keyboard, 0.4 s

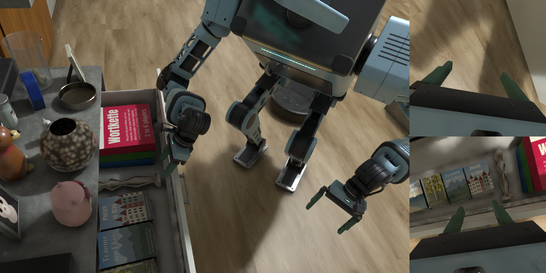R -66 847 690, -43 90 -8, -19 0 98, 62. L 454 898 549, -39 91 -15, -80 -25 54, 110. Camera 1214, 6 71 70, 100 -8 0

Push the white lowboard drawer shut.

R> d48 r8 s24 k1 j5
